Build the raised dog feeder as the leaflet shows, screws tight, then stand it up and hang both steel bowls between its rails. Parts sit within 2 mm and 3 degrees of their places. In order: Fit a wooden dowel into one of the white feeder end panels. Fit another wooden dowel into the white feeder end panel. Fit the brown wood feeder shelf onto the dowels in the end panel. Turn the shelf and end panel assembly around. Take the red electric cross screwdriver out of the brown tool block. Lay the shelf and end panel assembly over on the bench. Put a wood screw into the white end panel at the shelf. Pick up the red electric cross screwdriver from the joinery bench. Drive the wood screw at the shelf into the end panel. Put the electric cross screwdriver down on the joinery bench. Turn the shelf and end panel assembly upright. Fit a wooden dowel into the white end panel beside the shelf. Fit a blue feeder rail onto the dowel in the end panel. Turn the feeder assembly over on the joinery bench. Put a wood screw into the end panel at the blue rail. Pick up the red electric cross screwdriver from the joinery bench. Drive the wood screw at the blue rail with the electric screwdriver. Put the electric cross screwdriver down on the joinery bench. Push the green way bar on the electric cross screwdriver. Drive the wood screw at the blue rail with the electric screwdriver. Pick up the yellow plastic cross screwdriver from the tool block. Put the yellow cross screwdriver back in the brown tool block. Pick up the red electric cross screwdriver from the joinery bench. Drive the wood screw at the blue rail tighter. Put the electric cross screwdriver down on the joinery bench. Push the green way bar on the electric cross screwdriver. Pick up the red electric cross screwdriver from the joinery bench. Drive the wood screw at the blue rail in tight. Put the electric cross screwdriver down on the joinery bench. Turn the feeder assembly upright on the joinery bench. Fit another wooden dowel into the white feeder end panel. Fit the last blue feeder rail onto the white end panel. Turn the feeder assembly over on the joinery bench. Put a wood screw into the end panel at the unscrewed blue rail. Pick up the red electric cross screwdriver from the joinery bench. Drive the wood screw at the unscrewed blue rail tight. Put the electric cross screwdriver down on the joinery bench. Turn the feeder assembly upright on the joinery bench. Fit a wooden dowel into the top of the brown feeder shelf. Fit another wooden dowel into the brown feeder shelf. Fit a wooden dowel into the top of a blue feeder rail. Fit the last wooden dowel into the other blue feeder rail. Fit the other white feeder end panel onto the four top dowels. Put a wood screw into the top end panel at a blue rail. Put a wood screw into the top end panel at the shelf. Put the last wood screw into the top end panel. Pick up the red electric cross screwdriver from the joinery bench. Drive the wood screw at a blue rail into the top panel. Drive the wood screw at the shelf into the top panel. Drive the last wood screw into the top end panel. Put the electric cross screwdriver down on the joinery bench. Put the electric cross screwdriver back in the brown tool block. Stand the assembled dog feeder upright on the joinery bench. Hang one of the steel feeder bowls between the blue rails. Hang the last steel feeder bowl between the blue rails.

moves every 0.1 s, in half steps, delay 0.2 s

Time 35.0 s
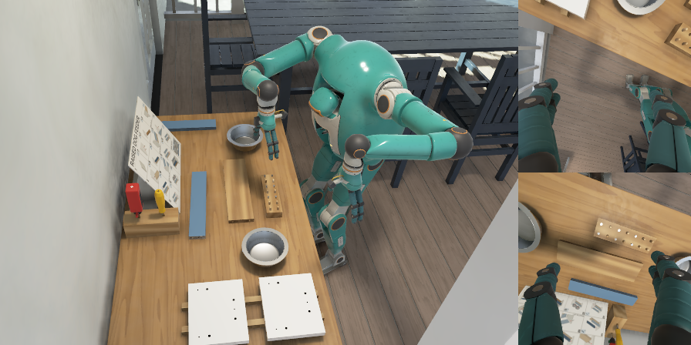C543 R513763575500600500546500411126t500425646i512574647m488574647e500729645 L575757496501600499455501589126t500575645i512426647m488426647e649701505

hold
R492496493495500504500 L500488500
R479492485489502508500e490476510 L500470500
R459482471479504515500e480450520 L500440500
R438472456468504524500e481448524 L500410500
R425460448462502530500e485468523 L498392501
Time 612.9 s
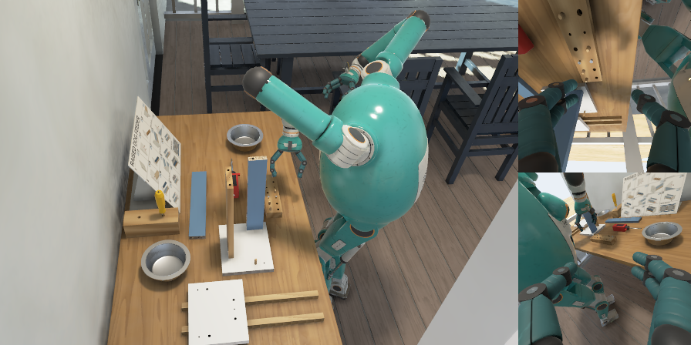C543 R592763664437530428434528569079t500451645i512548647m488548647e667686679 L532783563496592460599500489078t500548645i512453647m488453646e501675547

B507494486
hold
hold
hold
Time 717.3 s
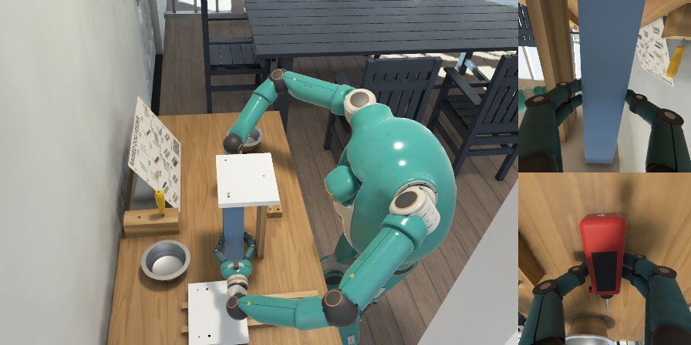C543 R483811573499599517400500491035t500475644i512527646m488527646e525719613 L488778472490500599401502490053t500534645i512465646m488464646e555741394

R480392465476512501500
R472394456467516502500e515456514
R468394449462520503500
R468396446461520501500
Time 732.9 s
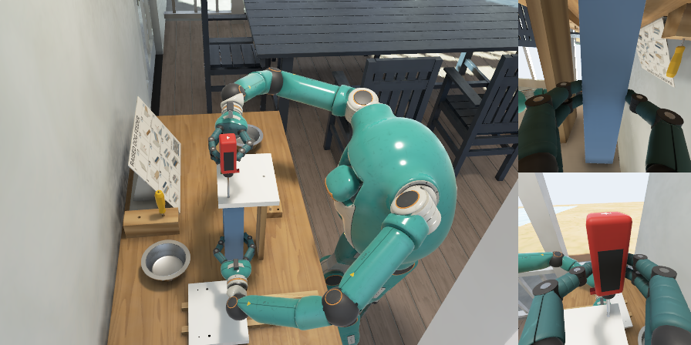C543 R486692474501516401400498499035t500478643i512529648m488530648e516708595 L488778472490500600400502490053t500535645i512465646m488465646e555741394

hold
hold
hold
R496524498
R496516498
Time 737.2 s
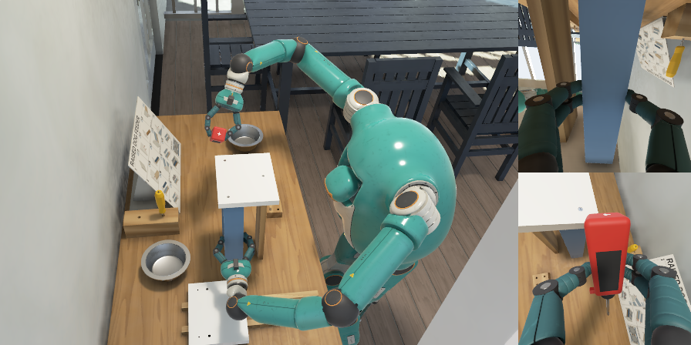C543 R474727540472579446405471508035t500477643i512529648m488529647e541693626 L488778472490500599401502490053t500535645i512465646m488465646e555741394

R516610548521512477500t500535482i500466487m500467487
R514610547525506484500e490518497
R515608544529500489500e487518492
R514606542532494494500e482524489
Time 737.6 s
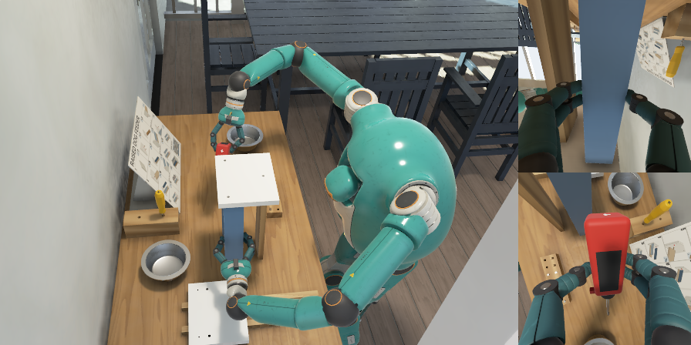C543 R478752551482590461402486514035t500477643i512529648m488529647e541699628 L488778472490500599401502490053t500535645i512465646m488465646e555741394

R511606542536488498500e478526484
R512612541539486499500e473532480
R511608542537486500500e472534479
R512608541537486500500
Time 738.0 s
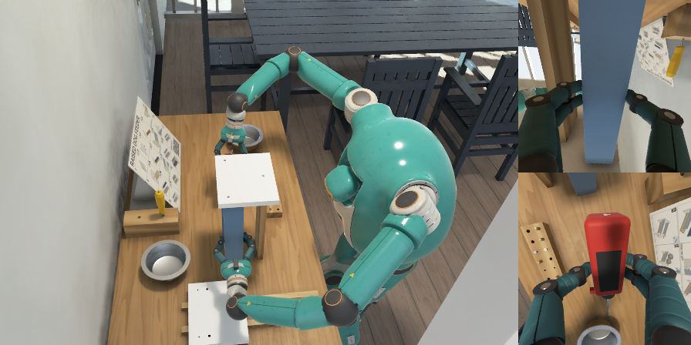C543 R481779562488598486401489505035t500477643i512529648m488529647e535705624 L488778472490500599401502490053t500535645i512465646m488465646e555741394

R510602537534486500500
R507588527526490501500
R506576518517494500500
R502556509508496501500
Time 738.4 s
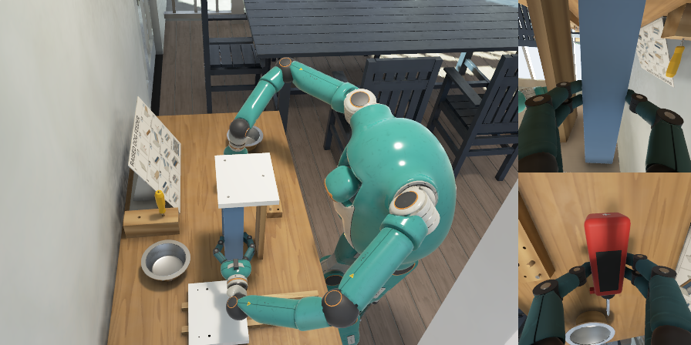C543 R483802571489599511401490492035t500477643i512529648m488529647e530715619 L488778472490500599401502490053t500535645i512465646m488465646e555741394

R501538502
R500520500
R500510500500500500500
hold
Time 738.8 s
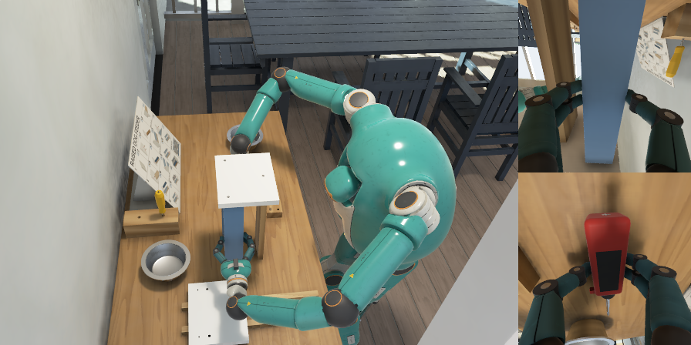C543 R483813573488598516401490489035t500477643i512529648m488529647e528719617 L488778472490500599401502490053t500535645i512465646m488465646e555741394

hold
R500508500t500519493i500482495m500482495
Rt500499500i500499500m500499500
Rt500499500i500501500m500501500
Rt500498500i500503500m500503500
Rt500497500i500504500m500504500
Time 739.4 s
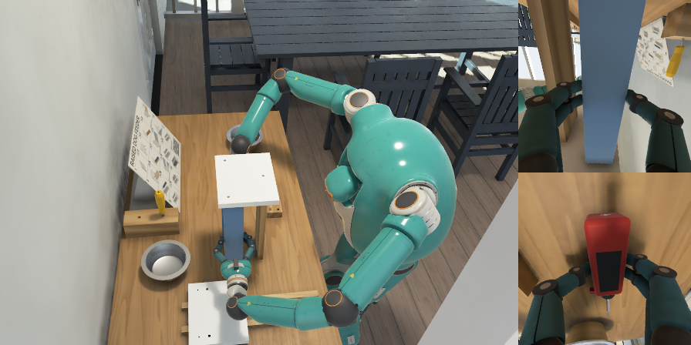C543 R483814573488598516401490489036t500476643i512530648m488530648e528720617 L488778472490500599401502490053t500535645i512465646m488465646e555741394

Rt500492501i500508499m500507499 Lt500459484i500532490
Rt500486502i500508499m500508499
Rt500489502m500506499
Rt500493501i500502500m500503500
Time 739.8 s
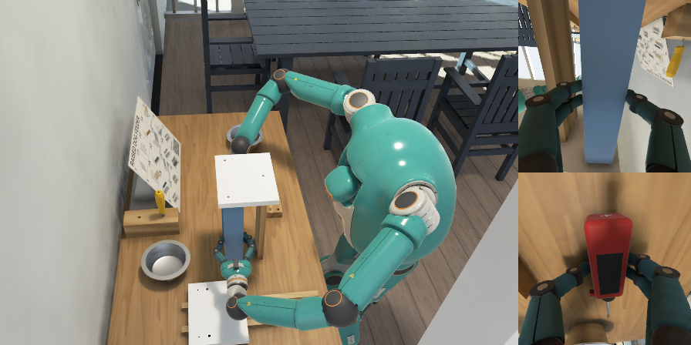C543 R483815573488598516401490489045t500472643i512534648m488534647e528720617 L488778472490500599401502490053t500535645i512465646m488465646e555741394

hold
hold
Rm500499500
R502494499
R502486499i500500499
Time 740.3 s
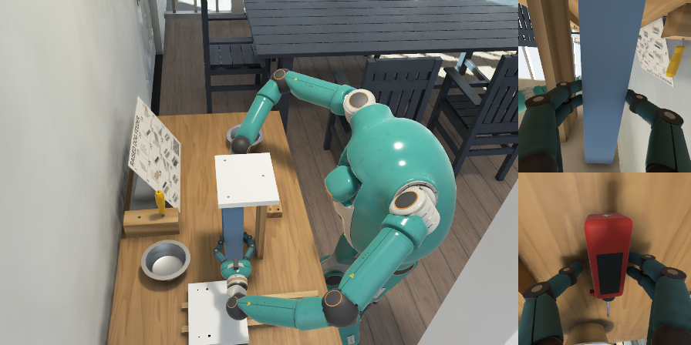C543 R483815573488598516401490489062t500460645i512539647m488540647e528720617 L488778472490500599401502490053t500535645i512465646m488465646e555741394

R504470495
R506452491
R505448489
R504458492
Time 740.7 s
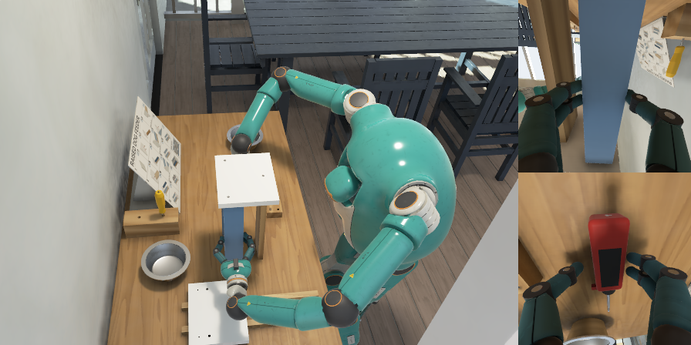C543 R484810572488598516401490489062t500460645i512539646m488539647e528719617 L488778472490500599401502490053t500535645i512465646m488465646e555741394

R502476496
hold
hold
R500500500
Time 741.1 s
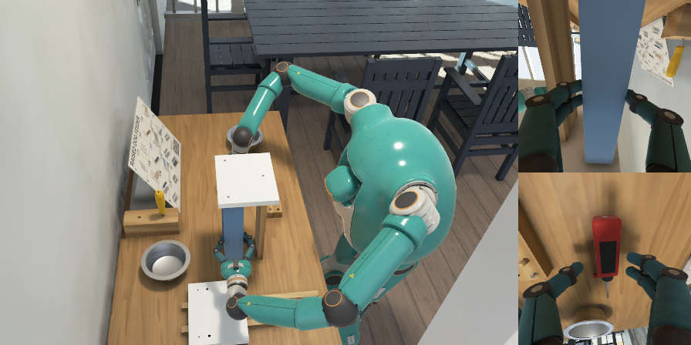C543 R485802571488598516401490489062t500460645i512539646m488539647e529714619 L488778472490500599401502490053t500535645i512465646m488465646e555741394

hold
R502498496499504498500t500491500i500508500m500508499
R505494486498512494500t500490500i500509500m500509499
R508488474495524486500t500492500m500508500
R513482461492536479500e479496471
R519480451491544474500
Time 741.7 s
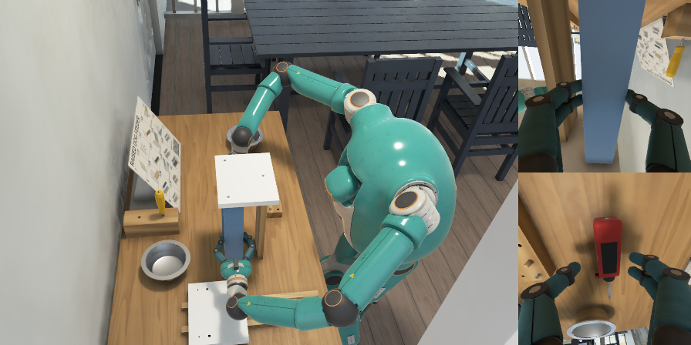C543 R486802569492599515400493496076t500453645i512546646m488546646e528714617 L488778472490500599401502490053t500535645i512465646m488465646e555741394

R521478447490550473500
R523478446490550473500
R523476446490550473500
R522478449489550471500
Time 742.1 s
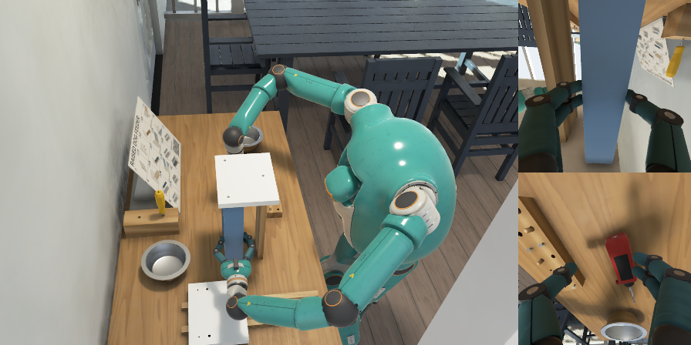C543 R490798560512599509403510524080t500451645i512548646m488548647e524714612 L488778472490500599401502490053t500535645i512465646m488465646e555741394

R522478449489550471500
R524478448489550471500
R522478449490548473500
R520480453490550473500
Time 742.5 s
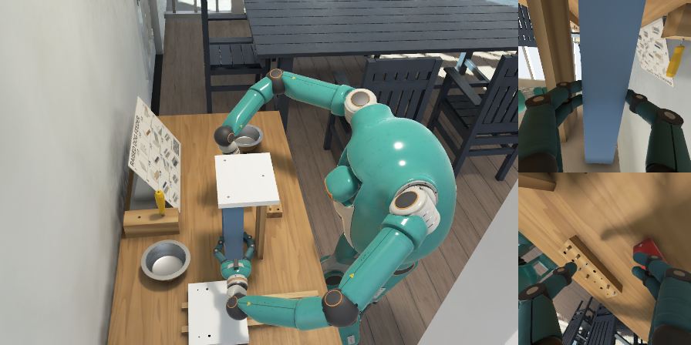C543 R495792548533594492424532556080t500451645i512548646m488548647e522716608 L488778472490500599401502490053t500535645i512465646m488465646e555741394

R516482458489550471500
R505484474488548469500
R489488495488546467500
R476492515487544465500e511518512
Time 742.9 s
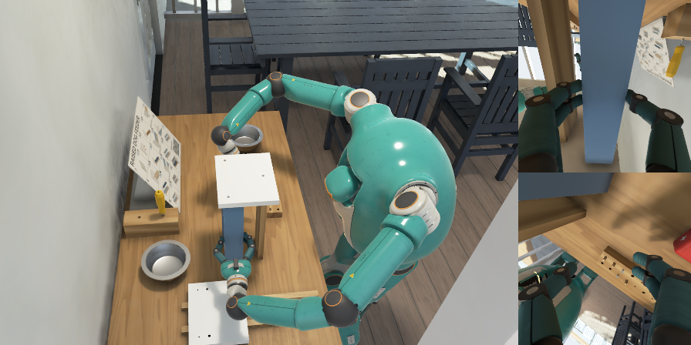C543 R500787537546584470457550575080t500451645i512548646m488548647e522719608 L488778472490500599401502490053t500535645i512465646m488465646e555741394

R472498526488542464500
R469498528488542464500
R469500528487542462500
R469498528486542463500
